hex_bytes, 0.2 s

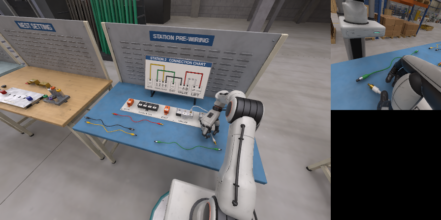R 336 752 452, 19 91 -37, -89 0 -45, 14, tips 24 42 155, 25 92 156, 9 62 105, -14 57 94, -30 55 84. Base. Camera 779, 0 72 69, 100 0 0

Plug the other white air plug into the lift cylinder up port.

8AF7C68FB70E763A32E59800800800800800800800800800800800800800800800800800800
